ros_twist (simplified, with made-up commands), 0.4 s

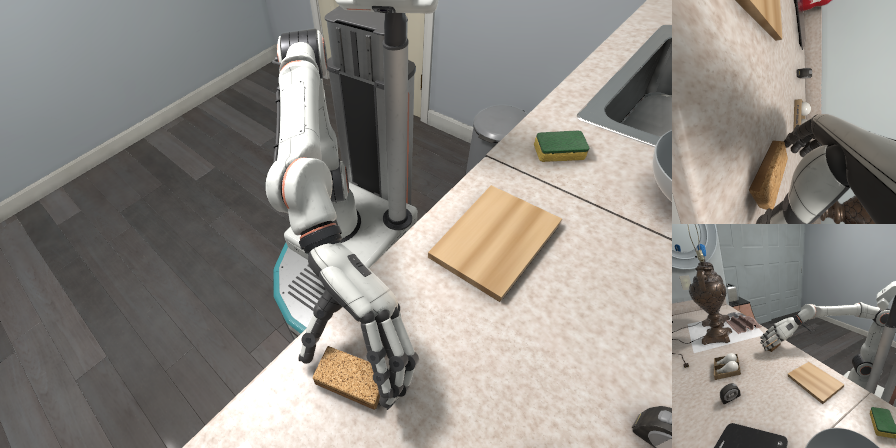R 475 430 36, 70 19 -69, -25 97 2, 123, tips 21 -6 176, 30 139 178, 5 139 178, -17 140 173, -40 140 150. Camera 624 625 671, -44 -47 -76, -63 77 -12

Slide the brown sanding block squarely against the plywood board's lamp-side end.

twist: {linear: {x: 0.001, y: 0.001, z: -0.011}, angular: {x: 0.00, y: 0.00, z: 0.00}}
gripper: {position: 0.113}
thumb: {thumb_x: 0.000, thumb_y: 0.006, thumb_z: 0.001}
index: {index_x: 0.000, index_y: -0.005, index_z: 0.000}
middle: {middle_x: 0.000, middle_y: -0.002, middle_z: 0.000}
ring: {ring_x: 0.000, ring_y: -0.005, ring_z: 0.000}
little: {little_x: 0.000, little_y: -0.017, little_z: 0.007}
